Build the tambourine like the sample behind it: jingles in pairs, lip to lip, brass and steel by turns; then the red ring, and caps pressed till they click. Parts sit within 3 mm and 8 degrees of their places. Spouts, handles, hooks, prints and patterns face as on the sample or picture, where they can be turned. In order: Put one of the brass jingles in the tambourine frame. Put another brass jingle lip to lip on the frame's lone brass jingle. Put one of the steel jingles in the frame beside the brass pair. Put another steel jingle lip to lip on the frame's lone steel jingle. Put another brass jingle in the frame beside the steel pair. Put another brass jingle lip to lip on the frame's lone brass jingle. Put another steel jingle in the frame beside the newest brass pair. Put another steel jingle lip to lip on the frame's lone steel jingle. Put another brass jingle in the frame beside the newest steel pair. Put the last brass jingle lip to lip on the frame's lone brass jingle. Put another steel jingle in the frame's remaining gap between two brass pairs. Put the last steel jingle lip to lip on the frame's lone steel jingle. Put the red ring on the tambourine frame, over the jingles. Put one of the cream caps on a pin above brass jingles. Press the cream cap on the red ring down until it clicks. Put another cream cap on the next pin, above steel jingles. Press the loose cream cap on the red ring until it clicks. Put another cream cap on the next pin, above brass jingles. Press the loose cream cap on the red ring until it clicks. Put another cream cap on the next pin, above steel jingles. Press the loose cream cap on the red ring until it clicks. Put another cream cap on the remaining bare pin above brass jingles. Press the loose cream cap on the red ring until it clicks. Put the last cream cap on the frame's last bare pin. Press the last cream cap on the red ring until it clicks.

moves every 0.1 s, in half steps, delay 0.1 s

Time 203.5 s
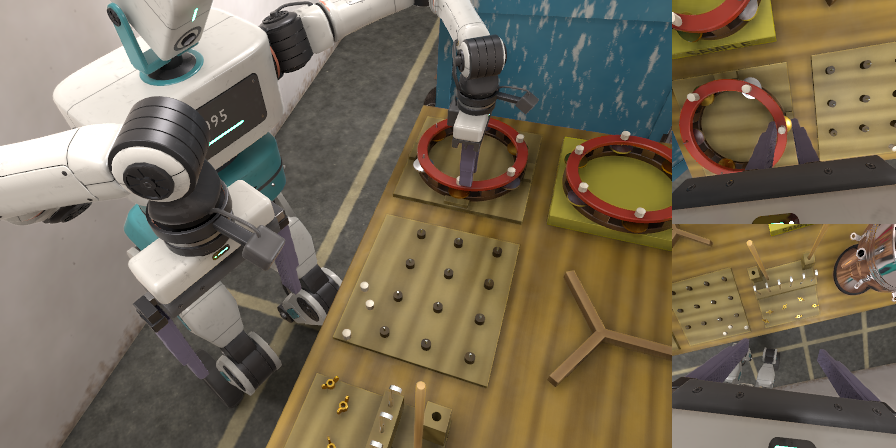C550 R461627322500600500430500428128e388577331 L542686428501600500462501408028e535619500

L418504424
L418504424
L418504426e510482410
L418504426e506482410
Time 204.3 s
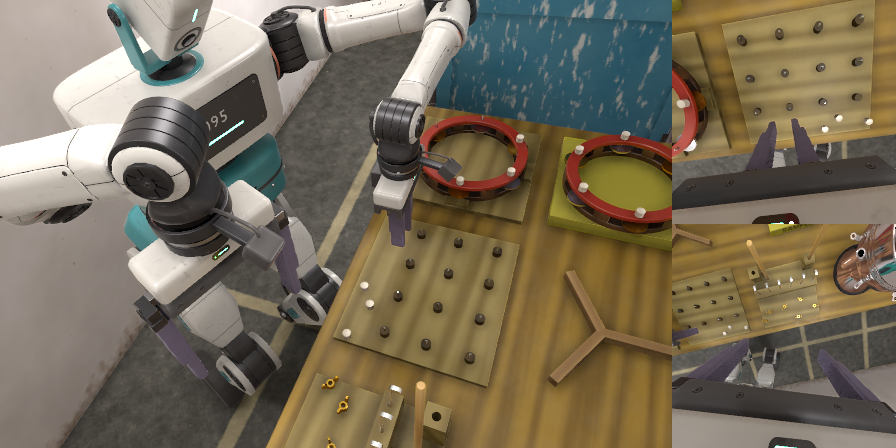C550 R461627322500600500430500428128e388577331 L506688395500600501462501408028e537614459

L431506437
L449520453
L470536471
L488542486
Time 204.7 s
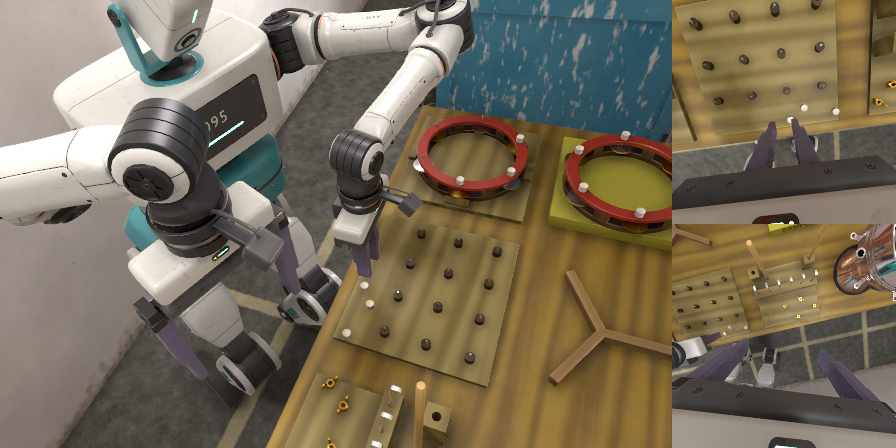C550 R461627322500600500430500428128e388577331 L493691383500600500462501408028e533615445

L495538496
L500524500
L501508502
hold
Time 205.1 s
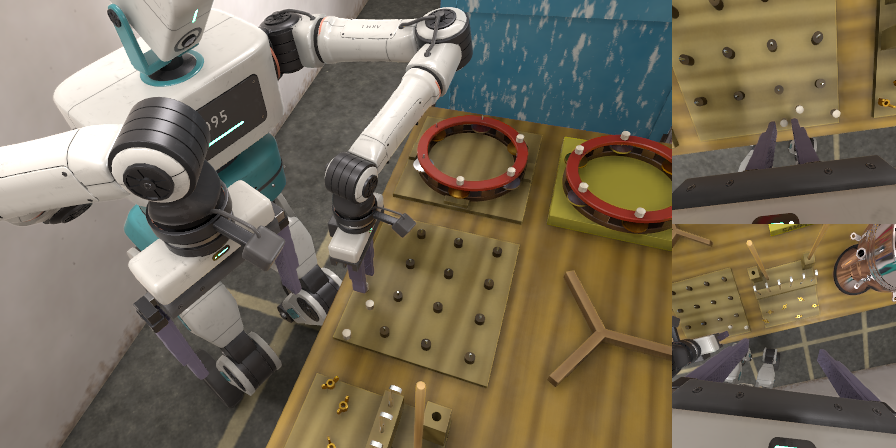C550 R461627322500600500430500428128e388577331 L492698382500600500462500408028e533617444

L500500500
L500502500
L500512500
L500522500
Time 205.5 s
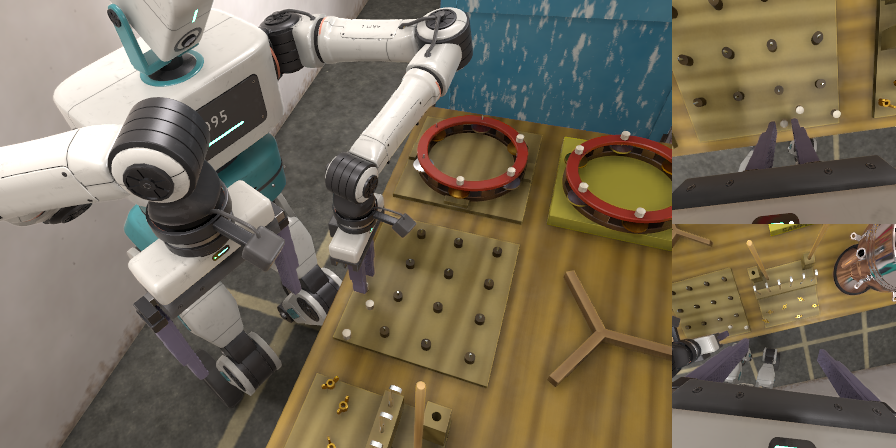C550 R461627322500600500430500428128e388577331 L492699382500600500462500408028e533618444

L500524500
L500522500
hold
L500504500
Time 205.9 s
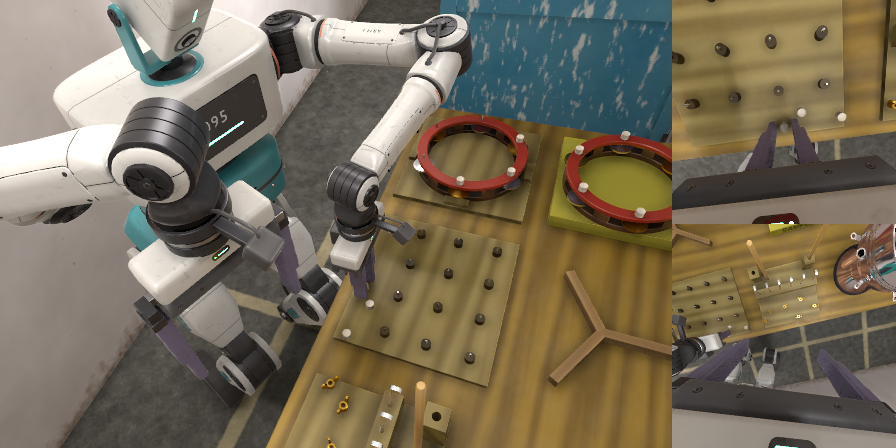C550 R461627322500600500430500428128e388577331 L492703382500600500462500408028e533620443

hold
L500500500500500500472
hold
hold
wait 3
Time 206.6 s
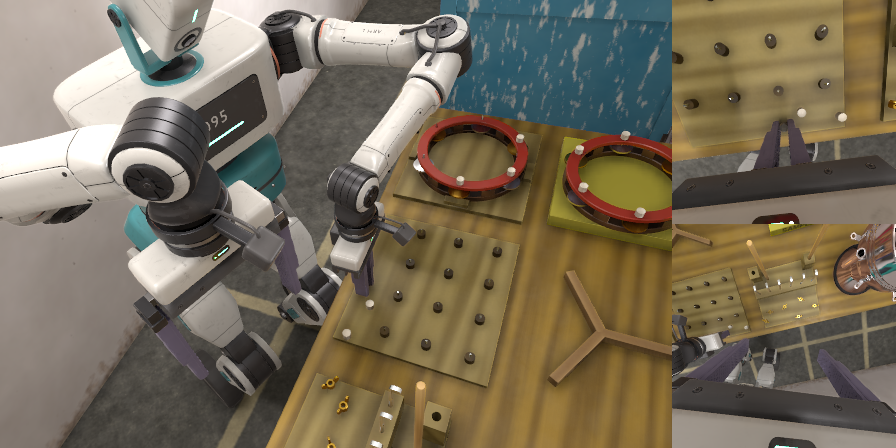C550 R461627322500600500430500428128e388577331 L492703382500600500462500408014e533620443

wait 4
L500478500
L502456504
L513448520
L528456539
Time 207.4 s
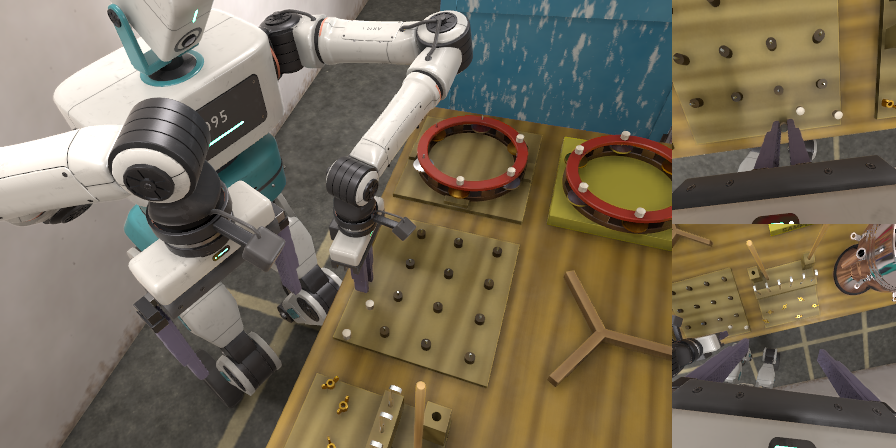C550 R461627322500600500430500428128e388577331 L492697383500600500461500408014e534617446

L545472562
L558486580e524492598
L563492591e519498610
L564494592e512502617
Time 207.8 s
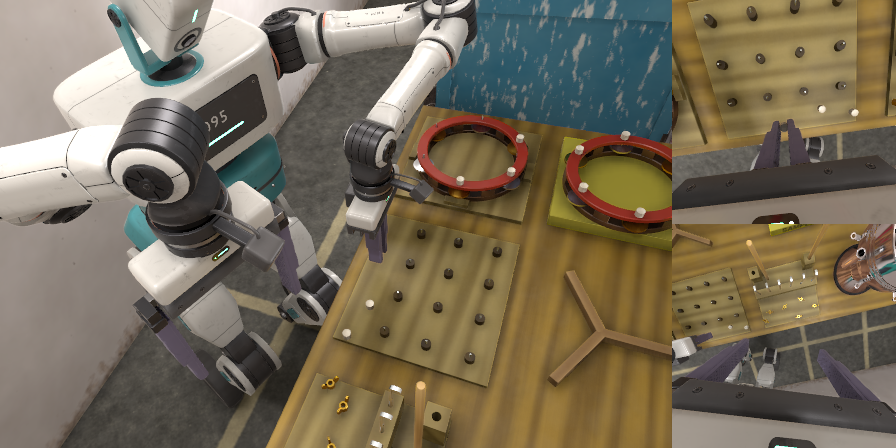C550 R461627322500600500430500428128e388577331 L503691397500600499462499408014e538615467

L563494591
L563494591
L563494591
L565494590
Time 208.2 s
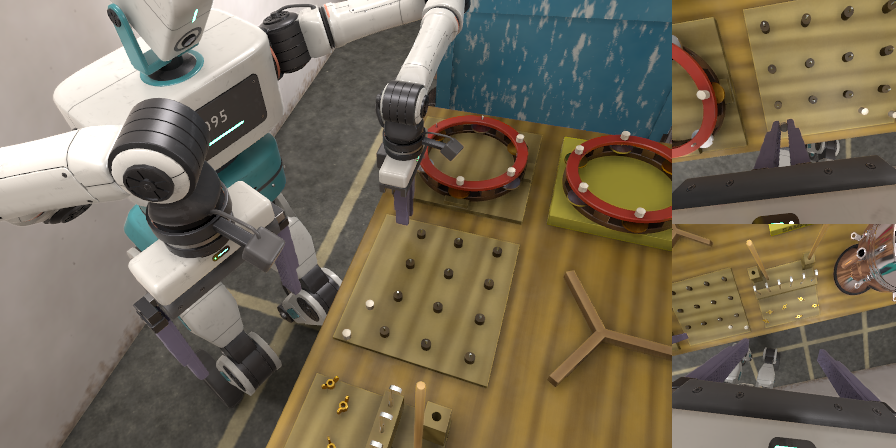C550 R461627322500600500430500428128e388577331 L517690417500600499462499408014e537618493

L565494590
L565494590
L565494590
L563492591
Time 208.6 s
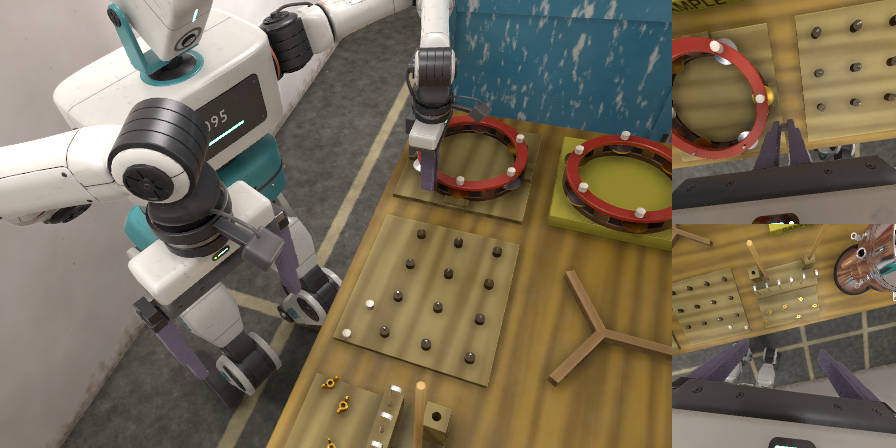C550 R461627322500600500430500428128e388577331 L531689437500600499461499408014e529624515

L563492591
L565494590
L565494590
L565494590
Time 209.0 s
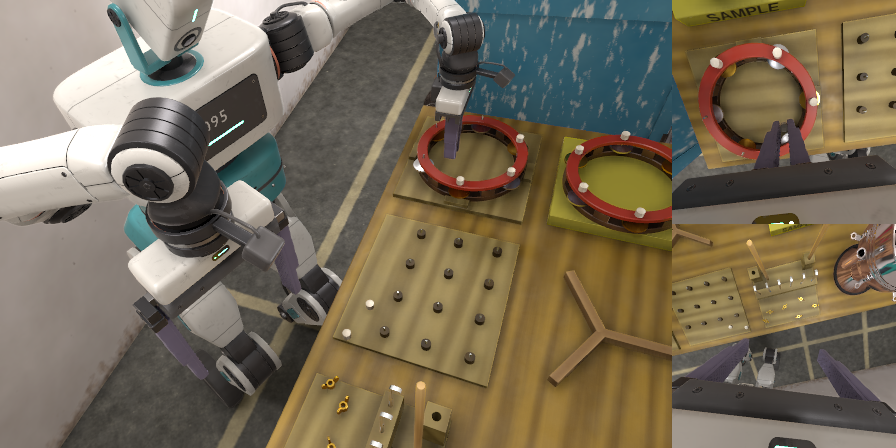C550 R461627322500600500430500428128e388577331 L545687456500600499462499408014e518629528

L565494590
L561494587e471516525
L552496574e477514517
L542498559e487510509
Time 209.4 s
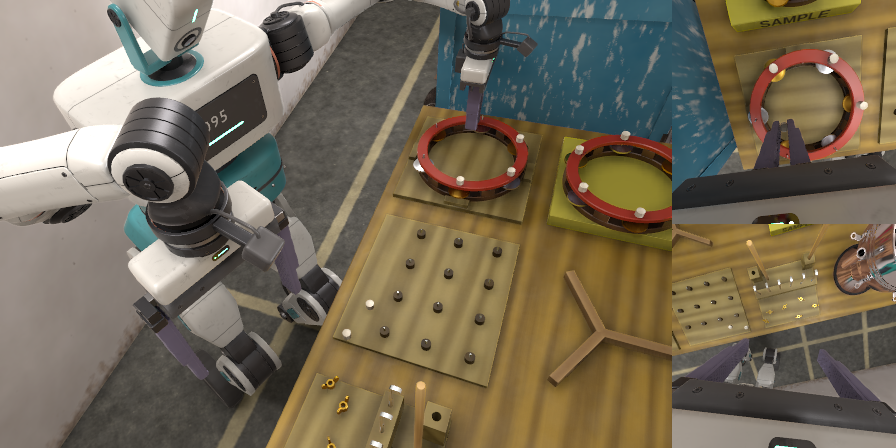C550 R461627322500600500430500428128e388577331 L558686476500600499462499408014e512632534

L530508538e492504507
L515520519e496504502
L506516506
L501504502
